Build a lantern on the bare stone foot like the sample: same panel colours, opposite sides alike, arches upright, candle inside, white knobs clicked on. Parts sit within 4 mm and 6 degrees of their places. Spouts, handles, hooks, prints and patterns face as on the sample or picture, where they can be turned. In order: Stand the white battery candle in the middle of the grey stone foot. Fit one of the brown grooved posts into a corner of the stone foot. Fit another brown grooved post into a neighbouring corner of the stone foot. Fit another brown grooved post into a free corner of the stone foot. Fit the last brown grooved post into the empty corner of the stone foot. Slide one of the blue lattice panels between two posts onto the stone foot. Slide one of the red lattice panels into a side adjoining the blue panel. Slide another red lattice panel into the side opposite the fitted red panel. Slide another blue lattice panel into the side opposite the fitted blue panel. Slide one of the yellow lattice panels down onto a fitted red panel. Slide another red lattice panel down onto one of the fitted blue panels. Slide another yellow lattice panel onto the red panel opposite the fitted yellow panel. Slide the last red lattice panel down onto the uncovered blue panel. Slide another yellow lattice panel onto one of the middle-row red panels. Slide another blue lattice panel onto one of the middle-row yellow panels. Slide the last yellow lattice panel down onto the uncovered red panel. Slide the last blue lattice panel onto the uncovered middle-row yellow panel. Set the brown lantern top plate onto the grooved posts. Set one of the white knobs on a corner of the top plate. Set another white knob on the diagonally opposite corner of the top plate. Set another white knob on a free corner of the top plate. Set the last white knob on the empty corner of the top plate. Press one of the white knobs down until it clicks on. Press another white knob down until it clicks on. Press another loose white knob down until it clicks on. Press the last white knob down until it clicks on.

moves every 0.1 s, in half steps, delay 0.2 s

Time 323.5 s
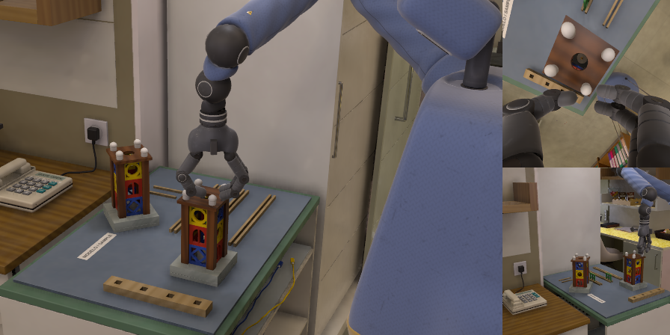C522 R483668614502600500600498507028t500474659i515525660m485524660e555540683

R500486497
R500494497
hold
hold
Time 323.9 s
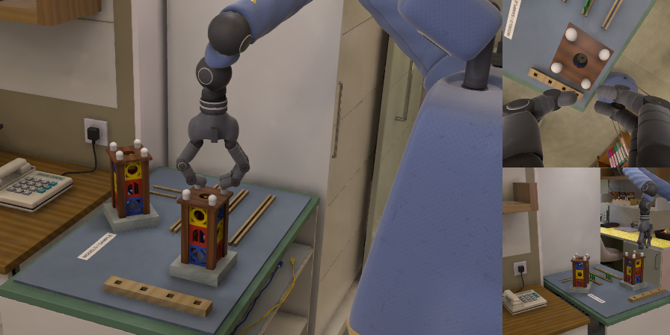C522 R483661614502600500600498507028t500474659i515525660m485524660e558536682

hold
R498496504500504500500t500493500i500507500m500508499
R495494510500510500500t500488504i500515509m500516508
R492492521500516503500t500484513i500519516m500519516
R489490527500520503500t500486515
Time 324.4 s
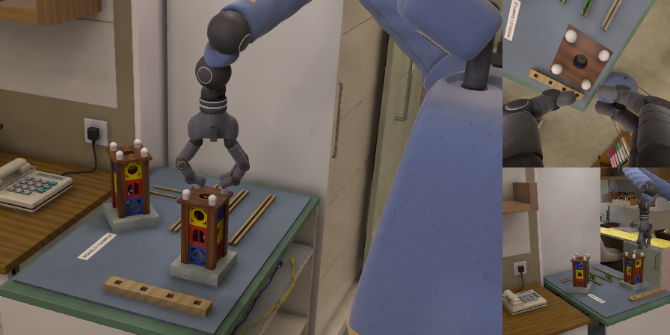C522 R482661615502600500600498505035t500471659i515528660m485528660e558536682

R492490524501518501500i500507508m500507508
R494492514501514501500
R496494504t500498502
Rt500500499
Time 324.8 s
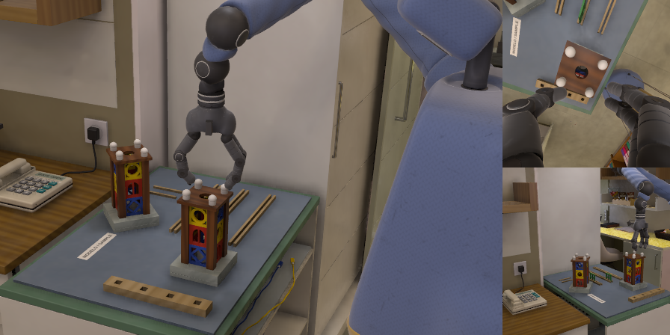C522 R481660620501600500600499492069t500454674i515546676m485545676e561537684

Rt500499499
R501498499
hold
hold
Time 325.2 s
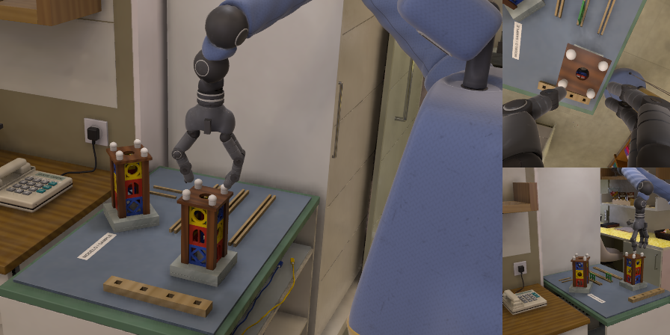C522 R480659621500600500600500490070t500454675i515546677m485546677e561538685

hold
R499508496
R499522496
R499532499e489518505
R497534500
